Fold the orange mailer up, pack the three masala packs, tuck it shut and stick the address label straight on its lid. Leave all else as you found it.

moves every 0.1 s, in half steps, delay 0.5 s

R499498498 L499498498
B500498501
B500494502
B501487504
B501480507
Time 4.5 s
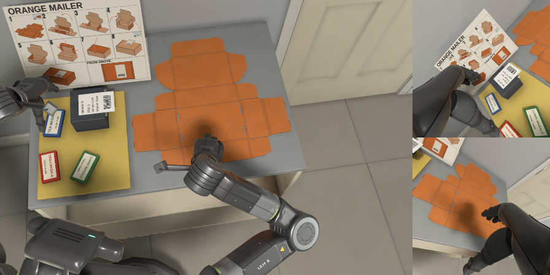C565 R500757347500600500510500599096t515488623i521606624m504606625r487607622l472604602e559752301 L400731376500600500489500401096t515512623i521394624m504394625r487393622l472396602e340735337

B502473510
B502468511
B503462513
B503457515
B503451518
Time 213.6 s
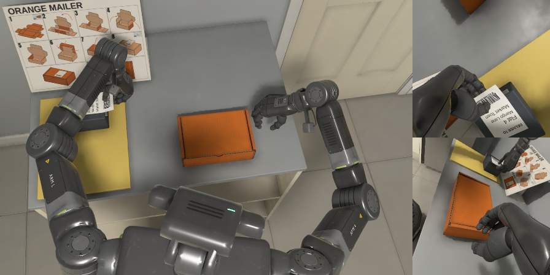C565 R551775385492599493403494522025t515527624i521567625m504567625r488568622l473570609e601751317 L427783412436577491424436489011t515467624i521438625m504443625r487440621l472443609e406733348

Lt500501500i500504500m500501499
Li500504500
Lt500494498i500500499m500502499r500504500l500504500
L504488499t501488497i500502499m500503499
L513470500t502484495i500504498m500504499
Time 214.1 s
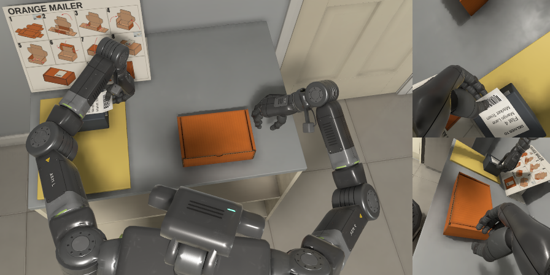C565 R551775385492599493403494522025t515527624i521567625m504567625r488568622l473570609e601752317 L428783412436576491424436489002t515463625i521444625m504448626r487446621l472447609e406732349

R501498497 L517452500i500505498m500505497
L519442500t501488496i499507497m501507497r500501500
L510442499i499508497
L506442500
L504444499
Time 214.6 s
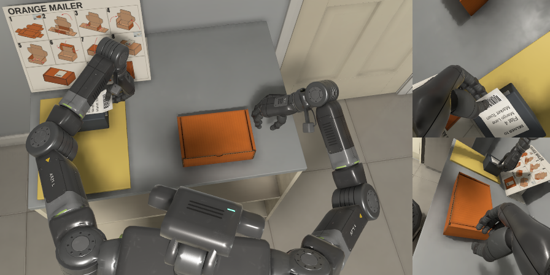C565 R551775385492599493403494522025t515527624i521567625m504567625r488568622l473570609e601752317 L428782412436576491424435489000t515462624i521447625m504448626r487451622l472449609e406732349

L504442499
R496500501499498498500 L517442490500508500500
R491502505501494497500 L542440474500522500500e503470508
R486502509501490497500 L570450458500538500500e498462505
R485504512501488497500 L589466445500550500500e500462506
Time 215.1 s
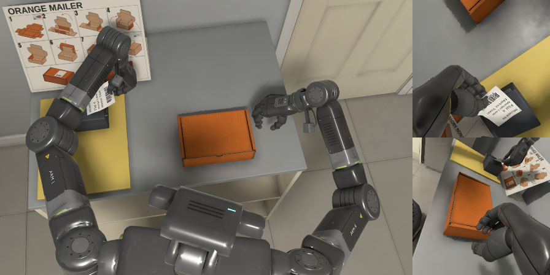C565 R551775385492599493403494522025t515527624i521567625m504567625r488568622l473570609e601752317 L431770413436577491424436489000t515459624i521447625m504449626r487453622l472451609e408727351

R483504512501488497500 L601484438498556501500e509466507
R483504512501488497500 L606492439498558501500e523480511
R486504514501488497500 L609494442500560500500e533480514
R486504514499488498500 L609498444499562498500e542480517
R483504512499488498500 L608500446499562498500e548486517
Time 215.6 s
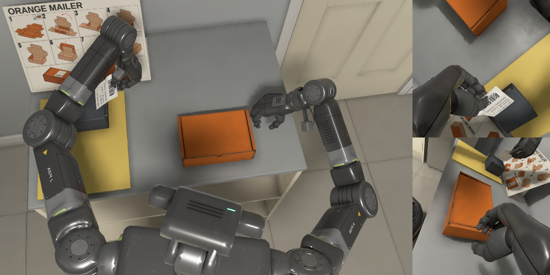C565 R549776387494600493402496518025t515527624i521567625m504567625r488568622l473570609e598751320 L440756408436577502424436501000t515459624i521447625m504450626r487453622l472451609e408719352

R483504512502488499500 L605504450497560499500e555496517
R483504512501488497500 L606506452500562500500
R485504512501488497500 L607508453500562500500
R483504512501488497500 L608510457500564500500
R483504512501488497500 L607514460500562500500
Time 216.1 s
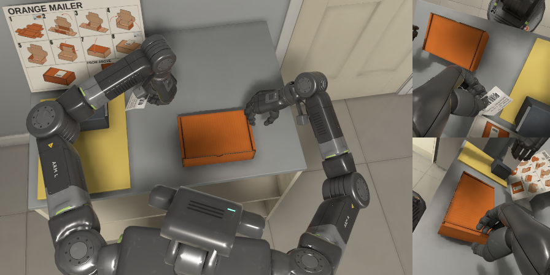C565 R546777390497600492400497509025t515527624i521567625m504567625r488568622l473570609e594749324 L464755397442576530432435535000t515459624i521447625m504450626r487453622l472451609e413714355

R483504512501488497500 L606516464499564498500
R483504512501488497500 L605518467499564498500
R487502511502492499500 L582516475500552500500
L546508486500528500500t500490496i500509496m500505497
R497498499500498500500
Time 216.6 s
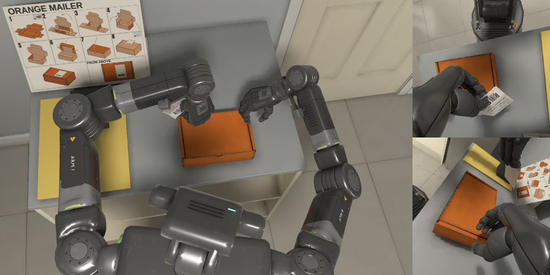C565 R542779394499600493400499498025t515527624i521567625m504567625r488568622l473570609e587747330 L494757387467576556462435566000t515459624i521447625m504450626r487453622l472451609e432715359

hold
L495498498
hold
hold
hold
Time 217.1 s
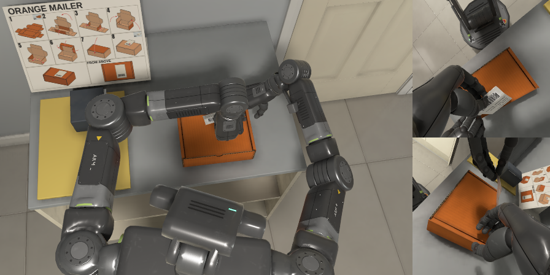C565 R540780396500600493400500491025t515527624i521567625m504567625r488568622l473570609e584745333 L514761382491576564490435576000t515459624i521447625m504450626r487453622l472451609e444716359

hold
hold
L496516501500506506500
L497532503498512513500
L498544501497514516500
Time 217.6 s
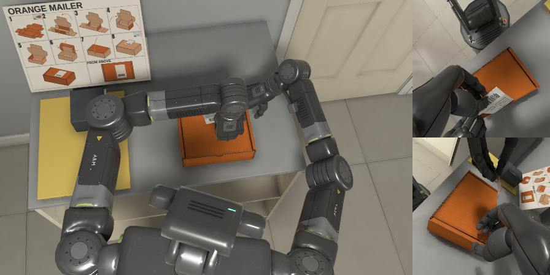C565 R540780396500600493400500490025t515527624i521567625m504567625r488568622l473570609e584745333 L514761382491577564490436576000t515459624i521448624m504450626r487453622l472451609e444716359

L501542496498512513500
L501540485499508509500
L500538477e508514497
L501538472
L500536477
L501540478
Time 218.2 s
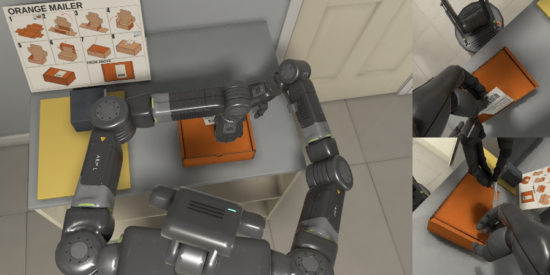C565 R540780396500600493400500490025t515527624i521567625m504567625r488568622l473570609e584745333 L513767382490577563501436577000t515459624i521448624m504450626r487453622l472451609e448719359

L500538483
L500526487
hold
hold
hold
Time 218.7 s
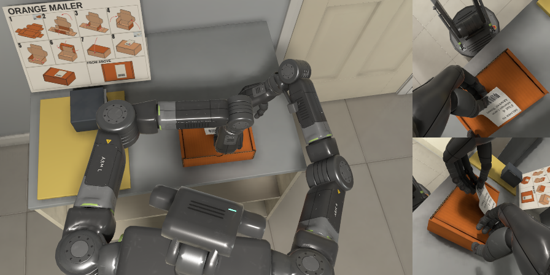C565 R540780396500600493400500490025t515527624i521567625m504567625r488568622l473570609e584745333 L514776378489577563504437577000t515459624i521448624m504450626r487453622l472451609e449722358

R464500496 L499498498500498500500
R432504493 L499500496
R407506489 L501502496500496500500
R409506488 L498502494
R409504488500502500500 L501500496500496500500
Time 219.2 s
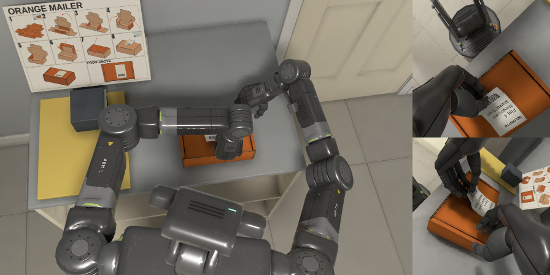C565 R540780396500600493400500490025t515527624i521567625m504567625r488568622l473570609e584745333 L514782376489577563504437577000t515459624i521448624m504450626r487453622l472451609e449725358

R416508490 L500500494500496500500
R438524492 L501500496
R464538494
R486532497
hold
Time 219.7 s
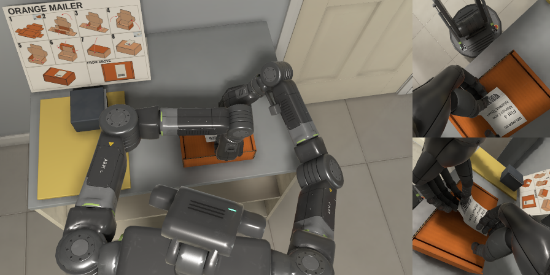C565 R525782395501600493400500490025t515527624i521567625m504567625r488568622l473570609e577747334 L514782375488577563503437577000t515460624i521448624m504450626r487453622l472451609e449726357

hold
Rm500504502
hold
Rm499505502
R501516497
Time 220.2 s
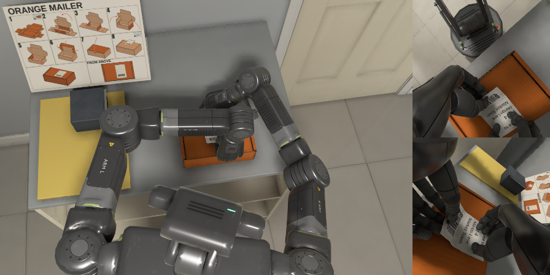C565 R512786393500600493400500491025t515526624i521567625m504565624r488568622l473570609e570750335 L515782375487577563502437577000t515460624i522448625m504450625r487453622l472451609e450726357

Rm499506502 L500496500
Rm499506503
Rm499507503
hold
hold
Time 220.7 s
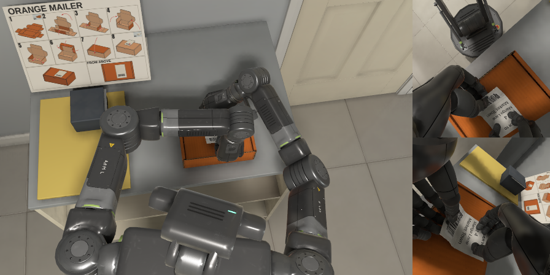C565 R512786393501600494400500491025t515526624i521567625m504565624r488568622l473570609e570750335 L515783375486577563501437577000t515460624i522448625m504450625r487453622l472451609e450726357

Rm500508503 Lt500495499i499505498m500503499
Rm500508504 Lt499500500i500501500m500501500
Rm500509504 Lt500501500i500499500m500499500r500499500l500499500
Lt500502500i500498500m500498500r500498500l500498500
Rm500510504 Lt500502500i500497500m500497500r500497500l500497500
Lt500503500i500497500m500497500r500496500l500496500
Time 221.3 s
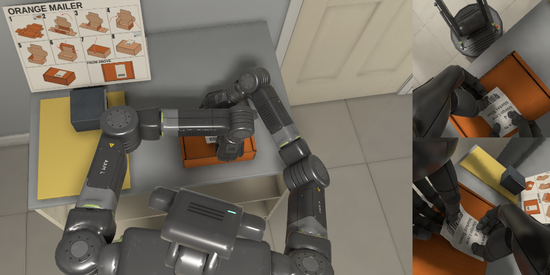C565 R512786393500600494400500491025t515526624i521567625m504565624r488568622l473570609e570750335 L515782375486577563501437577000t515460624i522448625m504450625r487453622l472451609e450726357

Rm500511504 Lt500508500i500490500m500489499r500486501l499487500
Lt500507500i500488500r500490500l500489500
Li499488500r500493499l500492500
Rm499511504 Li499491500r500495500l501495500
Rm499512505 L498498494
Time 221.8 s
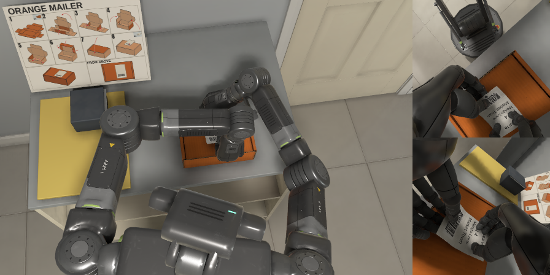C565 R512786393500600494400500491025t515526624i521567625m504565624r488568622l473570609e570750335 L515782375487577563502437577000t515462624i521446625m504447626r487451621l472449609e450726357

Li500495501
Rm499513505 Li500503501
Li501505500
Rm499513505 Li500506500
Li500503500
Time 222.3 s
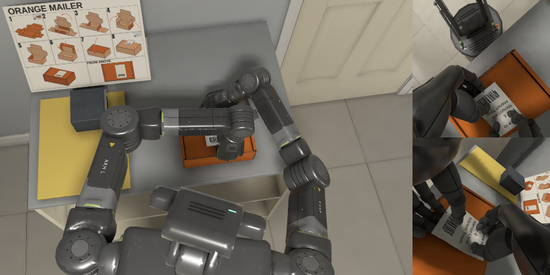C565 R512786393500600494400499491025t516527624i521567625m505566624r488568622l473570609e570750335 L515782375487576563502437577019t515469624i521434624m504437625r487439621l472436609e450726357

Rm499514505
hold
L496500501
Rm499515505
hold
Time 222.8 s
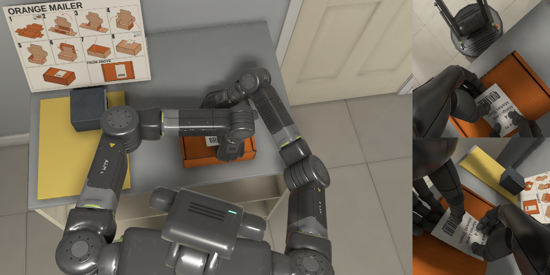C565 R512786393500600494400499491025t515527624i521567625m504566625r488568622l473570609e570750335 L515782375486577563502437577019t515470624i521435625m504436625r487436622l473434609e450726357

hold
Rt500499500m499516505 L499498492497500499500
L500496481495500498500
Rt500499501m499516506 L501496474493500498500
Rm499517506 L501496474491500499500
L502498476491500499500
L498496475491500499500
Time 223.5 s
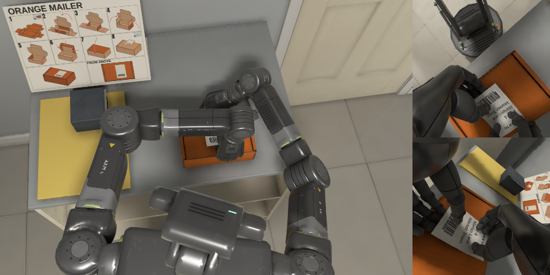C565 R512786393499600494400499491025t515527624i521567625m504566625r488568622l473570609e570750335 L515783375486577563502437577018t515470624i521436625m504436625r487436622l473434609e450726357

Rt500498500m500518505 L477482470490500497500
L453468468489500498500
L429464474489500498500
L419468482491500499500
Rt500498500m499518505 L416472490491498499500
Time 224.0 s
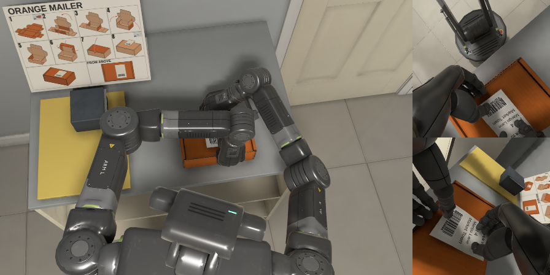C565 R512786393499600494400499491024t515527625i521567625m504566625r488568622l473570609e570750335 L516782369487580558501441581018t515470624i521436625m504436625r487436622l473434609e450727357

R498514494m499519505 L417474494494498500500e420486497
R500500489 L416478498494500500500e421484492
R501486478 L418480502
R501484461t500501500 L418480504496500499500e424480485
R503494450m500506501 L420480501e424466483
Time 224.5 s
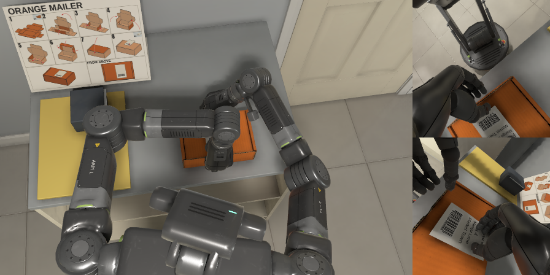C565 R512786394499600494400499491025t515526625i521567625m504566625r488568622l473570609e570750335 L503776362489585551500448586018t515470624i521436625m504436625r487436622l473434609e434726357

R505512456m501490498 L422480500496498501500e422466479
R506530470m501484496 L426482501496500501500e434476477
R503528486 L451488500
R507520489m500488497
R512500479m500490498
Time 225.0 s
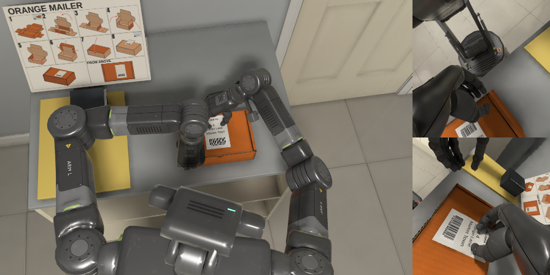C565 R512784390500600493400500491035t515525625i521567625m503584630r488568622l473570609e573752334 L485771362490587548500452588018t515470624i521436625m504436625r487436622l473434609e418723355

R514486463m501490498
R512498455t501504499i500498500m501500500
R505518456t501500500i500500501m500502501
R504526469i500501500m500503501 L499498496
Rt500498500i500501500
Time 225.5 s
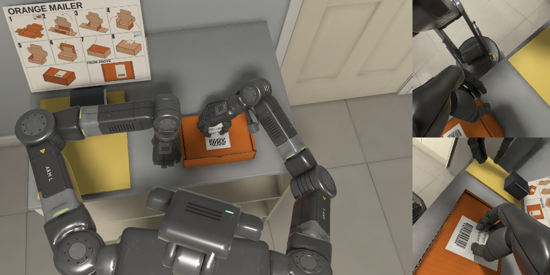C565 R512786384499600494400498491029t515526625i521567625m504572625r488568622l473570609e576756330 L470768362490588546499454589018t515470624i521436625m504436625r487436622l473434609e405718351

R502516493t503498501m500502502
R502516495497500499500t504498501m500503502
Rt504498501
Rt505498501m500504502
Rm499505502
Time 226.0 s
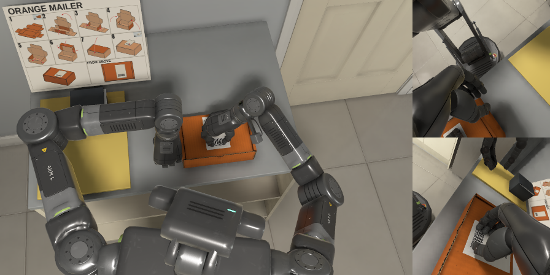C565 R514786376500600494400499491023t513528624i521566626m504565624r488568622l473570609e581759325 L471768362490588546500454589018t515470624i521436625m504436625r487436622l473434609e405718351

Rt506497501
Rm499506503
Rt507497501 L504498499
Rt506497501m500507503
hold
Rt505497501m500508503
Rt505496501m500508504
Rm500509504
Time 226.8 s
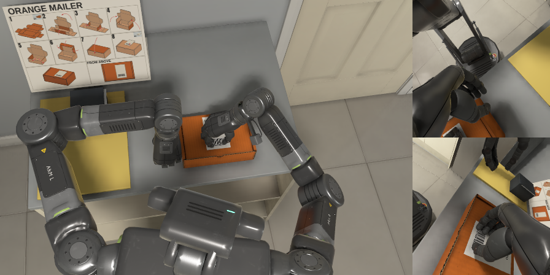C565 R514786376500600494400500491024t514527624i521567625m504565624r488568622l473570609e581759325 L471768362490588546500454589018t515470624i521436625m504436625r487436622l473434609e405718351

R511496494497502499500t505490500i500506500m500515503r500505500l500505500 L497494497t500506500i500494500m500494500r500493500l500494500
R528460494496506499500t504483500i500511500m500520503r500511500l500511500 L490490497t500512500i500489500m500488500r500488500l500488500
R556436495496512499500t500480499i500516500m500527501r500515500l500516500 L482484496t500517500i500484500m500485500r500488500l500485500
R587436499496520501500t496486500i500516500m500517498r500516500l501513500 L479482495t500517500i500483500m500484500r500485500l500484500
R611458494496524501500t495493500m500505498 L479482495m500489500r500488500
R622468497494528500500m500497499 L481482494i500494500
R624470496494528500500l499502500 L482484496
